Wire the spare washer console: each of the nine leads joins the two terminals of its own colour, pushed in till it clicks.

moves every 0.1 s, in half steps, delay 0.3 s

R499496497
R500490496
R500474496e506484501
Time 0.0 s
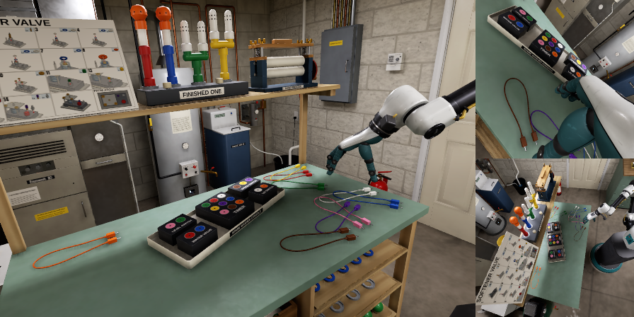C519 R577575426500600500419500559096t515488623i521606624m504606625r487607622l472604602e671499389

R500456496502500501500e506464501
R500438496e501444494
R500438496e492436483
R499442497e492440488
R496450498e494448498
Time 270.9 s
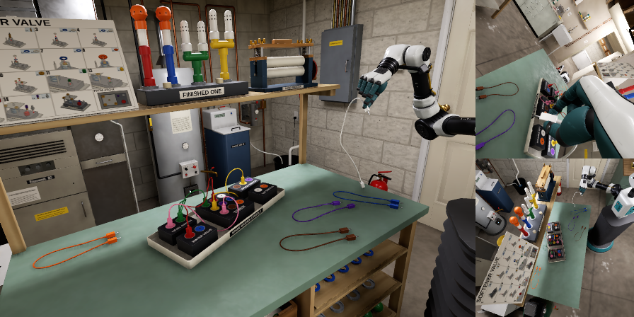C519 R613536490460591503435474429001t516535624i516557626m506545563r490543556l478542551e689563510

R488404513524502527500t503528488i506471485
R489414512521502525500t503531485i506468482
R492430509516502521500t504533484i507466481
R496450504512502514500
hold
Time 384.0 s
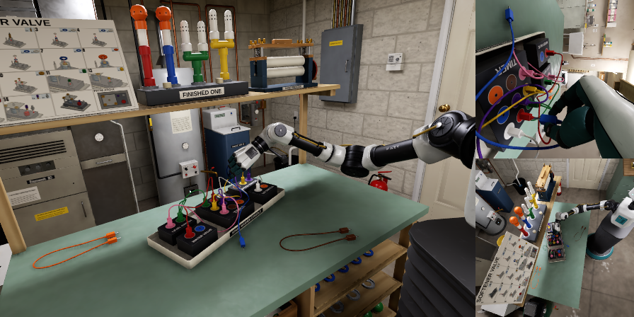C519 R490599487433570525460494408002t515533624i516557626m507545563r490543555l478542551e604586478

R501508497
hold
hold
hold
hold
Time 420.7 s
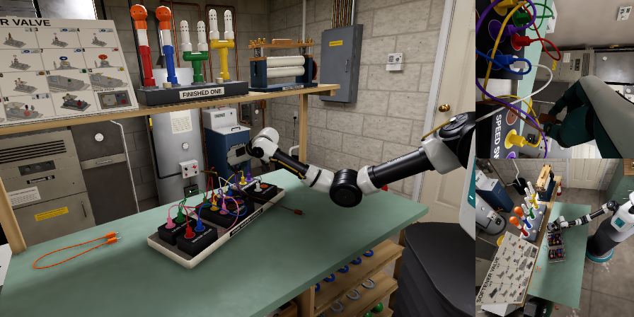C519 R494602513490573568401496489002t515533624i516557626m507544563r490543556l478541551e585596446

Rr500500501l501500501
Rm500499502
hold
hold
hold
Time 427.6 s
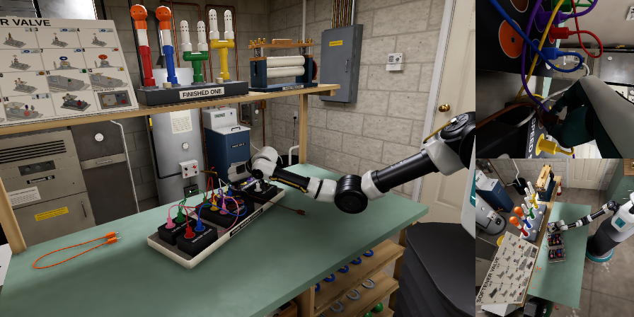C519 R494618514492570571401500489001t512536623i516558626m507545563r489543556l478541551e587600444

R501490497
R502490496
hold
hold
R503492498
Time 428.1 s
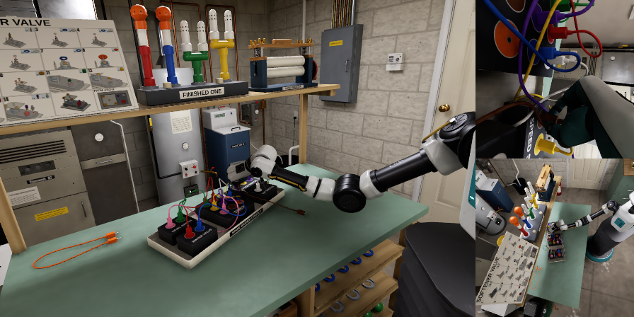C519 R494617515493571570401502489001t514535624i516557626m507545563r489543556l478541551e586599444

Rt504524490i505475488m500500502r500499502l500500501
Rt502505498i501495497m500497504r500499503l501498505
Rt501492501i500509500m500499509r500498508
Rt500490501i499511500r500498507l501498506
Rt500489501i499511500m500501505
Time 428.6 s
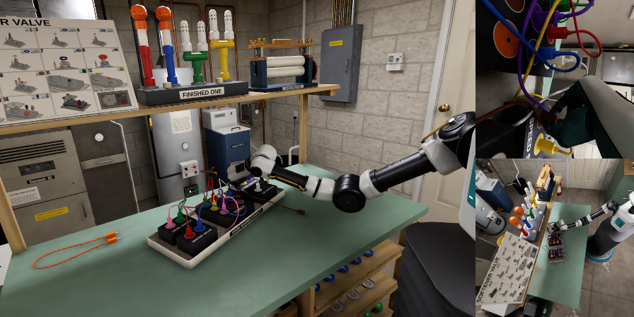C519 R494617515493571570401502489001t515535624i516558626m507545564r490543557l478541552e586599444

Rt500495500r500499503l500500503
Rt500499500i500501500m499500502
hold
Ri500498500m500500501
hold
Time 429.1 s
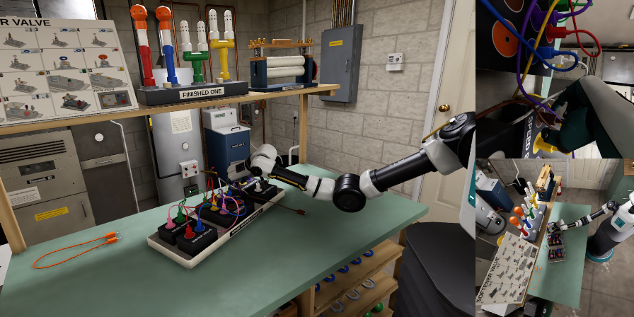C519 R494616515493571570401502489017t515524624i515570625m507544573r490540565l478539559e586599444

hold
R501494494
R503486486
R504476476
R507458462
R511442450497498499500
R521424447492494495500
R532412449486490492500
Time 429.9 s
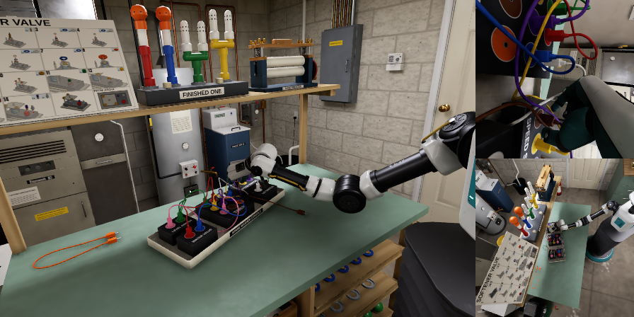C519 R495614512493571570401502489016t515525624i515569625m507544574r490540566l478539560e586600442

R548400456478482488500
R564396459470474483500
R577402461463468479500
R585418458459464476500
R586446457456464476500
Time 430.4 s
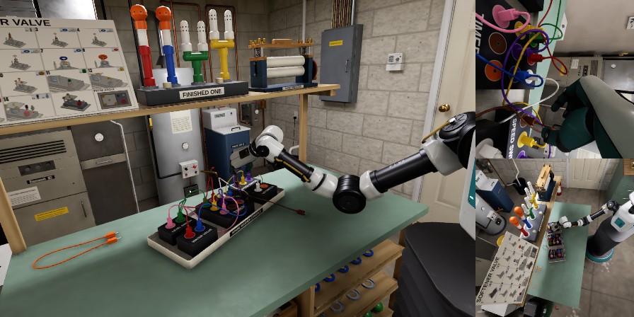C519 R500597501492577564402505482016t515525624i515569625m507544574r490540566l478539560e585599444

R586476457456464476500
R585510455456464476500
R582538458457464477500
R579566460459466476500
R575586462460468478500
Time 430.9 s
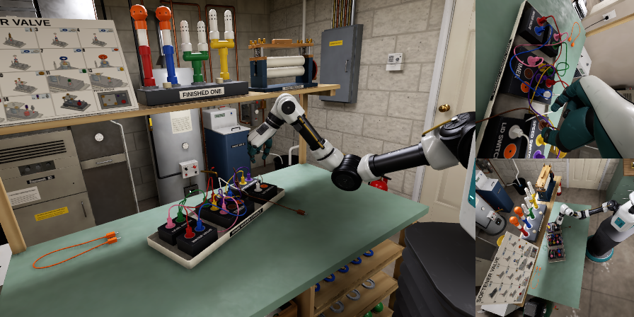C519 R519582490493594534413511452016t515525624i515569625m507544574r490540566l478539560e592588462

R567600464464470480500
R560606467468474483500
R547604473475480487500
R535598480482486490500
R520574487490494495500
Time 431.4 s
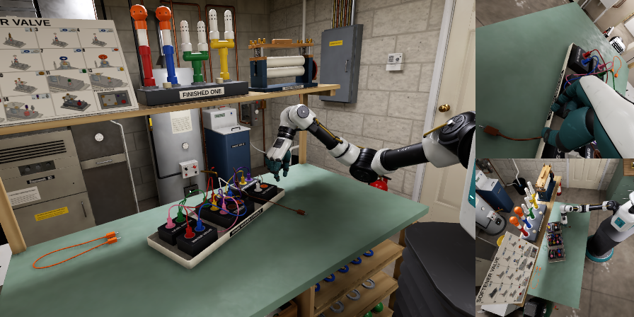C519 R538600479507600502432506427016t515525624i515569625m507544574r490540566l478539560e614589473

R509552492
R504528495
hold
hold
R502496499
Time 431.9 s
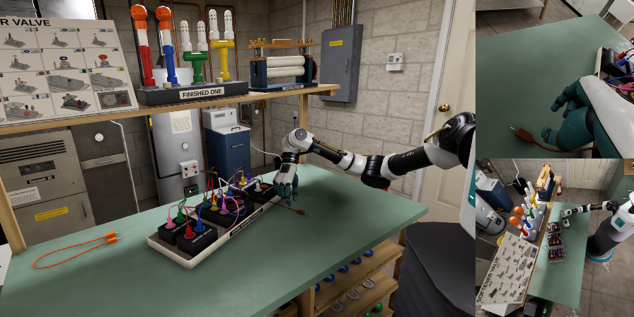C519 R546621475514598490440500420016t515525624i515569625m507544574r490540566l478539560e621595472

hold
R508498502
R521498508500504500500
R532502513501508502500
R538506516501512502500
R532512510
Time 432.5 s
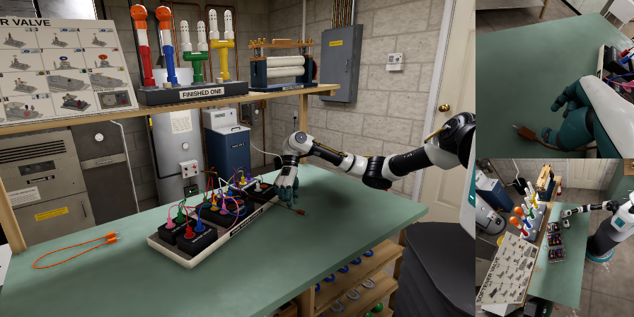C519 R547623475514598490440500420016t515525624i515569625m507544574r490540566l478539560e622595472

R521518503500506500500
R508522497
R504526495
R502524496
R502520496
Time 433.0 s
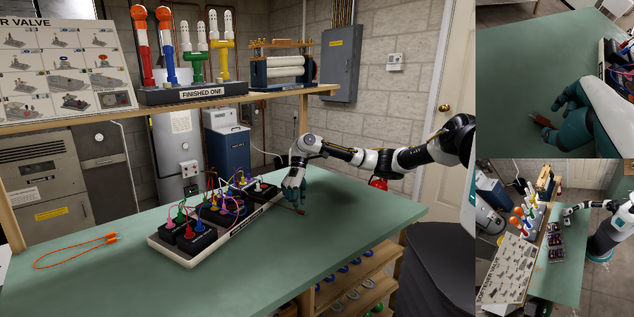C519 R554626478513599489435500424016t515525624i515569625m507544574r490540566l478539560e634590477

R502512496
R502504496
hold
hold
Rt500505500i500495500
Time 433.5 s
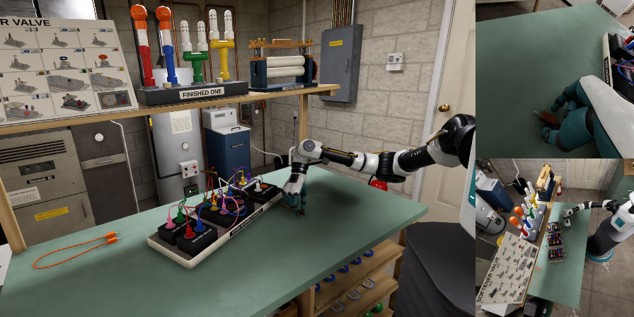C519 R554632478513599489435500424016t515525624i515569625m507544574r490540566l478539560e635593475

hold
Rt500505500i500495500
Rt500504500i500495500
Rt500504500i500495500
Rt500504500i501495500
Rt500505500i501494500
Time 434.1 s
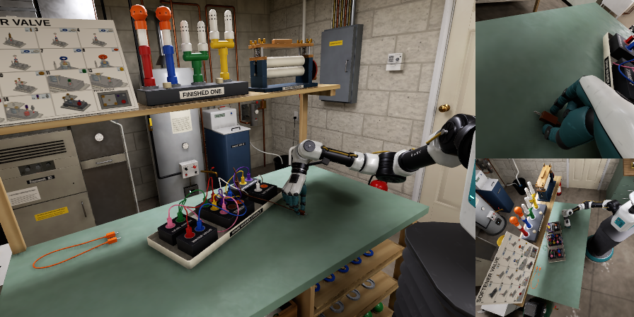C519 R554632478513599489435500424008t515530624i515563626m507544574r490540566l478539560e635593475

Rt500501499i500498499
Rt500503498i500496498m500500498r500500498l501500499
Rm500500497l501500498
Rt500506499i501495499m500500497r500500497l501500497
Rm500500497r500501498
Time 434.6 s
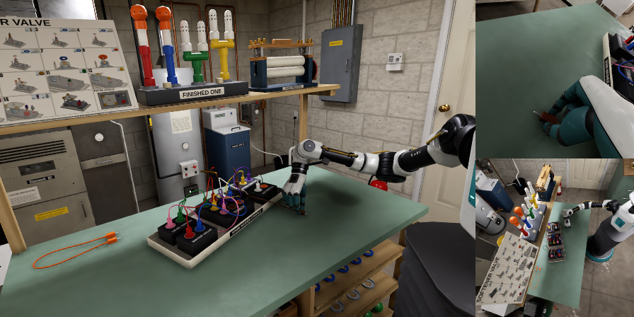C519 R554632478513599489435500424004t515533625i516559626m507544574r490540566l478539560e635593475

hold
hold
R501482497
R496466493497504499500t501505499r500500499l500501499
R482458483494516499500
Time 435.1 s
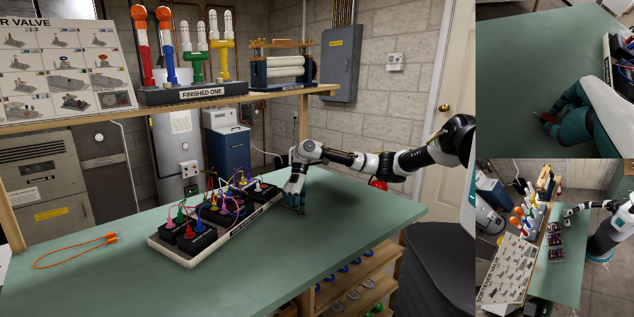C519 R554632478513599489435500424003t515533624i516559626m507544570r490541563l479539557e635593475

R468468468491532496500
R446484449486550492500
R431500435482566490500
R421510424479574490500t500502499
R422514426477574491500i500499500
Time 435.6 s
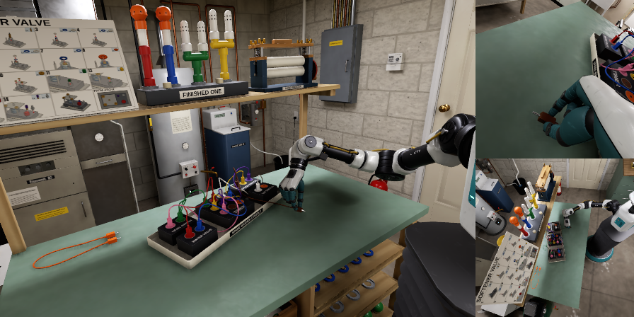C519 R548626472513597481421498438000t516536624i516555625m507544570r490541562l479540556e634593475

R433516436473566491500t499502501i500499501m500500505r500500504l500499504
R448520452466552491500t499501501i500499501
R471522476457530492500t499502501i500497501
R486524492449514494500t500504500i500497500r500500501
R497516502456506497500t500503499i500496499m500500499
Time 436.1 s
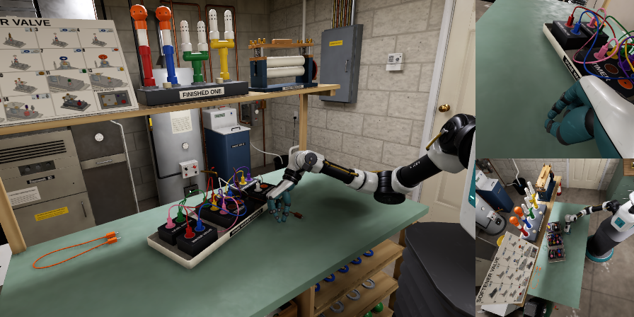C519 R532629456505591458401499486000t515539624i517554625m507544572r490540564l479539558e628606463

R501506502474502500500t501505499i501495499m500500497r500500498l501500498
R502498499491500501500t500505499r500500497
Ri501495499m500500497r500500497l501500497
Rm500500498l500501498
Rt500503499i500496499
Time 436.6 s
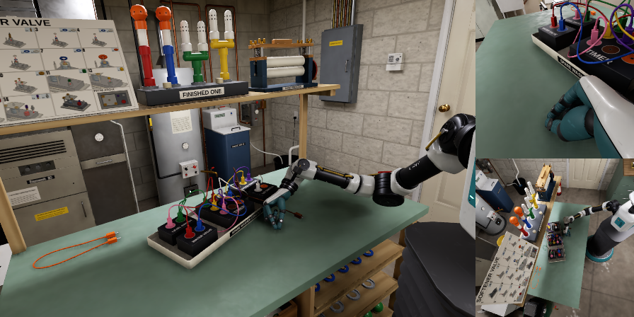C519 R528633454502573431400500497000t515541625i517552626m507544572r490540564l479539558e627607462

Rt500497499i499503500m500500501r500500501l500500501
Rt500489499i499513500m500500503r500500502
Rt500486500i499516500m500500504l500499503
Rt500488500r500500502l500500502
Ri499507500r500500502
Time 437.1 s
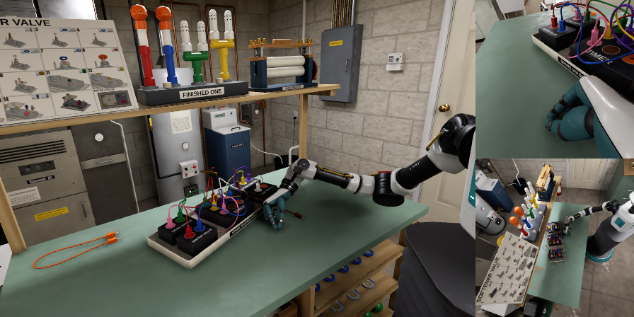C519 R528633454502573431400500497000t515539624i516553626m507544571r490540563l479539557e627607462

hold
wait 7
R502492499
R501482502
R503468508501498502500
R505456516506494501500
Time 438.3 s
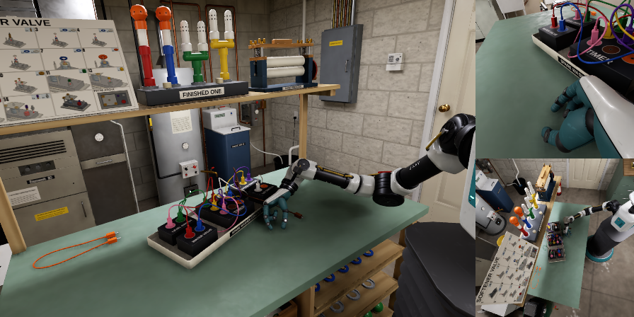C519 R528633454502573431400500496015t515525624i515568626m507544574r490540566l478539559e627607462

R514448526512486504500
R525448536524474508500
R536454546535462514500
R545460552541452517500
R549466554544448517500
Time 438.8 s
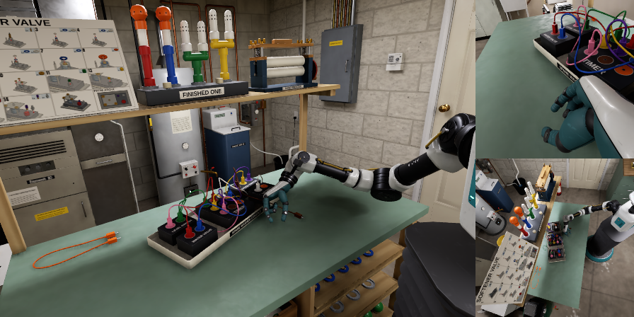C519 R530624458505576435400498490015t515525624i515568626m507544574r490540566l478539559e626601468

R550468553546448516500
R549478547543452515500
R540496536534460512500
R529516524524472508500
R516530511512486504500
